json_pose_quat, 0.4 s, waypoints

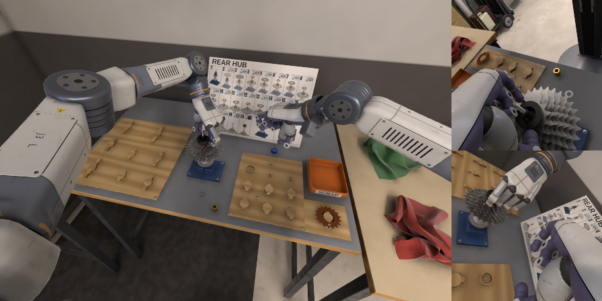R 590 -4 195, 10 18 -98, 49 85 21, 30, tips 16 16 107, 16 79 108, 6 44 75, -10 40 66, -21 39 60. L 591 195 139, -15 11 -98, 57 82 1, 26, tips 16 -18 106, 16 -76 107, 6 -44 73, -10 -40 63, -22 -40 57. Base. Head 13 45. Camera 129 18 592, 68 16 -71, 23 -97 0
{"right": {"position": [0.590, -0.004, 0.195], "rotation": [0.027, 0.255, 0.961, 0.100], "gripper": 0.030, "thumb": [0.016, 0.016, 0.107], "index": [0.016, 0.079, 0.108], "middle": [0.006, 0.044, 0.075], "ring": [-0.010, 0.040, 0.066], "little": [-0.021, 0.039, 0.060]}, "left": {"position": [0.591, 0.195, 0.139], "rotation": [0.087, -0.298, -0.950, -0.030], "gripper": 0.026, "thumb": [0.016, -0.018, 0.106], "index": [0.016, -0.076, 0.107], "middle": [0.006, -0.044, 0.073], "ring": [-0.010, -0.040, 0.063], "little": [-0.022, -0.040, 0.057]}, "base": [0.000, 0.000, 0.000], "head": [0.229, 0.792]}

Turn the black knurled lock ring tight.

{"right": {"position": [0.591, -0.005, 0.196], "rotation": [0.031, 0.253, 0.963, 0.093], "gripper": 0.031, "thumb": [0.015, 0.016, 0.107], "index": [0.016, 0.078, 0.108], "ring": [-0.010, 0.041, 0.065]}, "left": {"position": [0.591, 0.195, 0.141], "rotation": [0.089, 0.126, -0.988, 0.009], "gripper": 0.027, "thumb": [0.015, -0.018, 0.106], "middle": [0.006, -0.044, 0.075], "ring": [-0.010, -0.040, 0.066], "little": [-0.022, -0.040, 0.058]}, "base": [-0.001, 0.000, 0.000]}
